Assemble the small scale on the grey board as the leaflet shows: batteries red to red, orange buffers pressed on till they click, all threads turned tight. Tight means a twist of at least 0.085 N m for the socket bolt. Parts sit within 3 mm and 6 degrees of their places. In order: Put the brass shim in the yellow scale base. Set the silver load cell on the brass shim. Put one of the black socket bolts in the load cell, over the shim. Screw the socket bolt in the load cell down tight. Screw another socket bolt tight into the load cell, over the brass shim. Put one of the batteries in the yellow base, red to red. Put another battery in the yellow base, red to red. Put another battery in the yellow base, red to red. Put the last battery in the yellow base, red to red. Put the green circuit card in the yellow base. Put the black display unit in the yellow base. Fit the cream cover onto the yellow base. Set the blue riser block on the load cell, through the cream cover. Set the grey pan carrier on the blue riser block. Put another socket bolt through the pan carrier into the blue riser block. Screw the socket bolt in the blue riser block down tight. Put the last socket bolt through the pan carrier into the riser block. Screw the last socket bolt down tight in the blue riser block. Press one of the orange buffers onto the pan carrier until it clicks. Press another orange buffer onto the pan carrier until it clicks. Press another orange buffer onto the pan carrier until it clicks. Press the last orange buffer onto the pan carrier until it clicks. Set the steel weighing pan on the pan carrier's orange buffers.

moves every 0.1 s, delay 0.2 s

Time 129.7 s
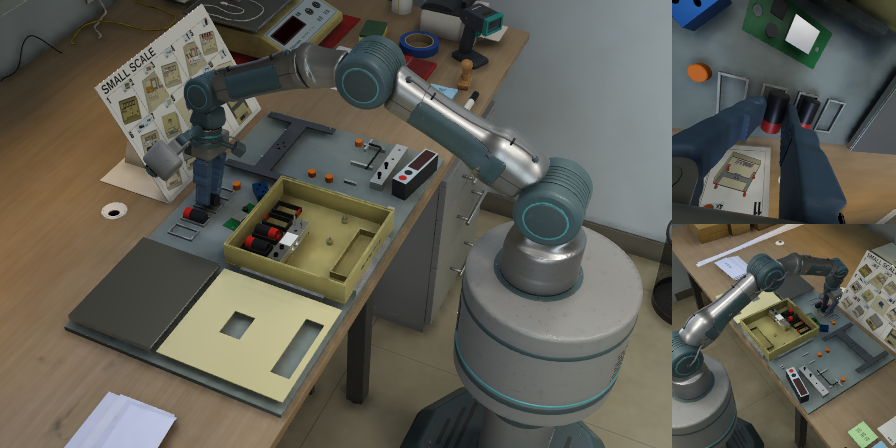C541 R434803615491598482458480412023e522704591

R543476481502499503500
R543477481501499503500
R543479481501500502500
R543485481501500502500
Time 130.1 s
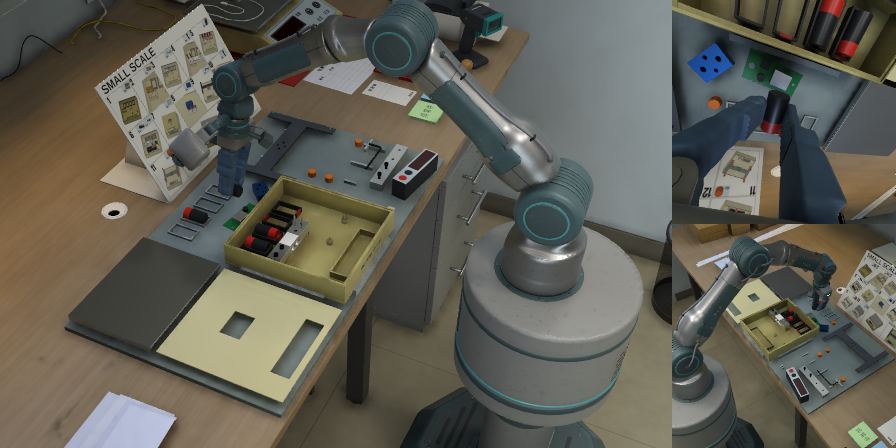C541 R452791607485598484459480411023e540678583

R541495481501499502500
R531513486501500502500
R519528491
R509531496
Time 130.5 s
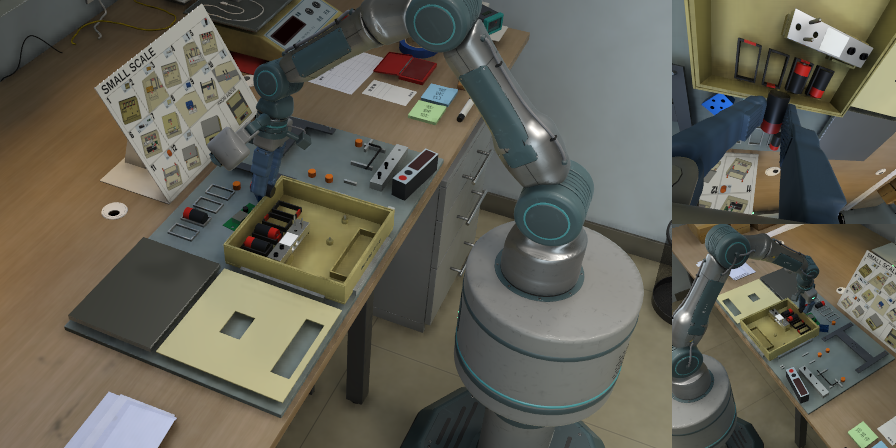C541 R469787600481597486461480410023e553667578

R503524499
R502512500
hold
hold
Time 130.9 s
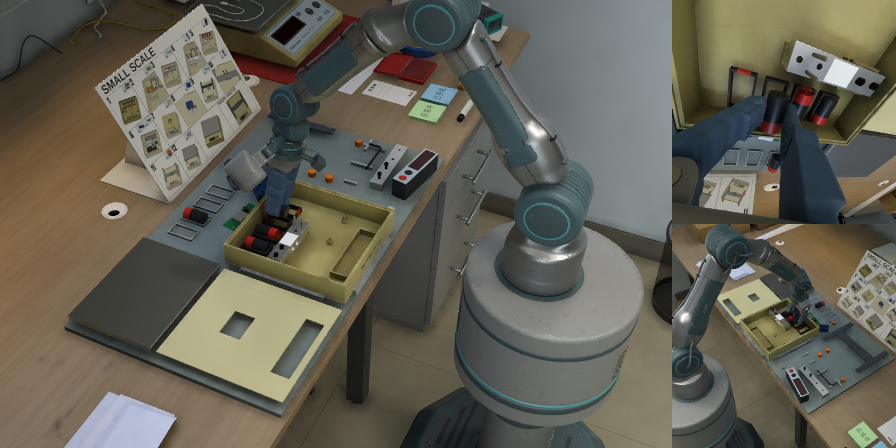C541 R473799598481597486460479411024e549670579

hold
R500499500
hold
hold
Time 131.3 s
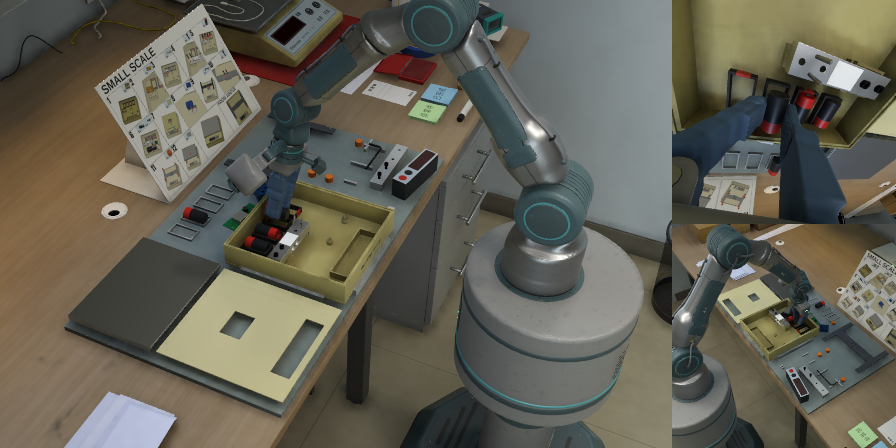C541 R473799598481597486460480411024e549670579

hold
R501504499500499501500
R501508499
R502507499500500501500
R504502498
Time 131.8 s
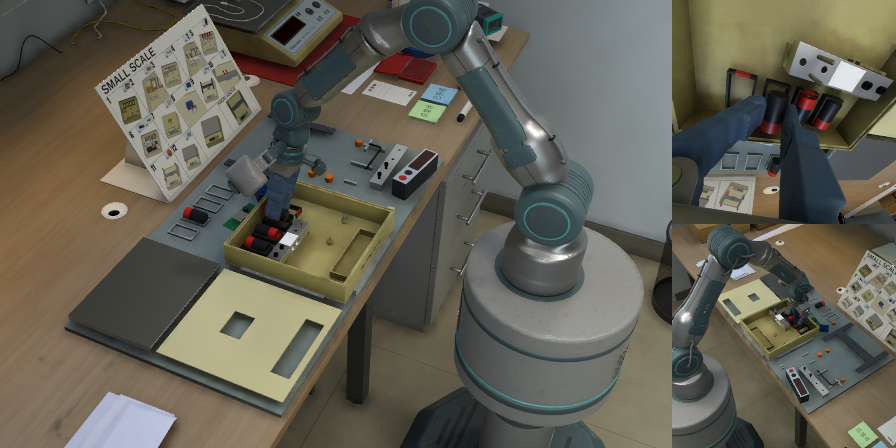C541 R473801598480597486461479410024e548671580

R504501498499500498500
R501503499498500495500
R501505499497500493500
R501505500497500494500
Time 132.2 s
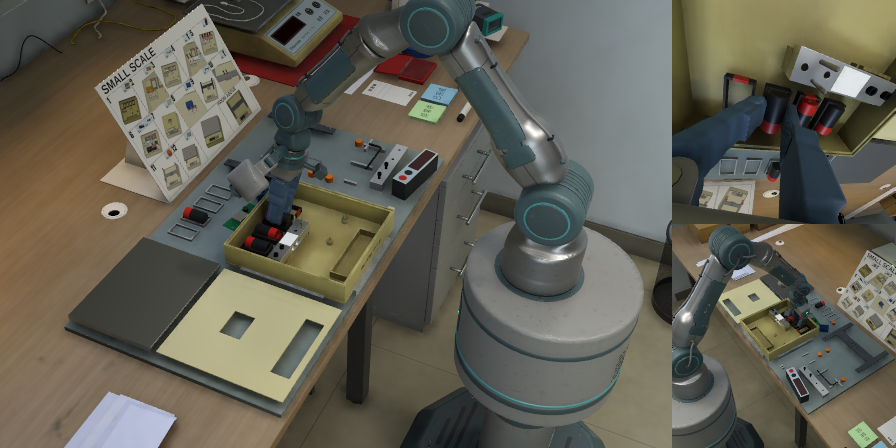C541 R473803598483597485460479411024e546672580

R501502500498500496500
hold
hold
R500500499500500501510
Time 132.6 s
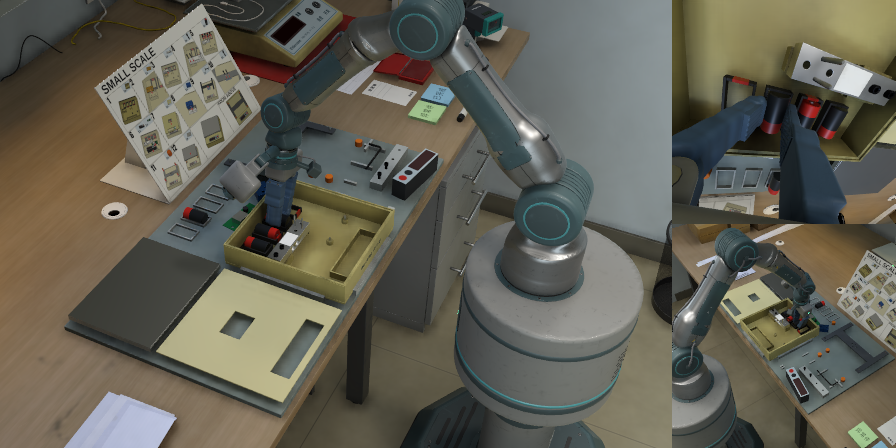C541 R473804598490598482459479411024e544674582

R500500499500500501506
hold
hold
R501503501499500500500
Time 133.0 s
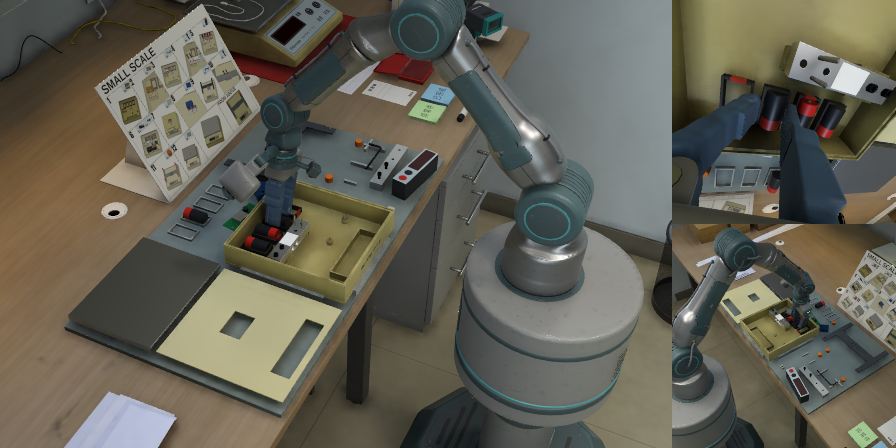C541 R473803597489598483459480411032e544674581

hold
hold
hold
hold
R501488499
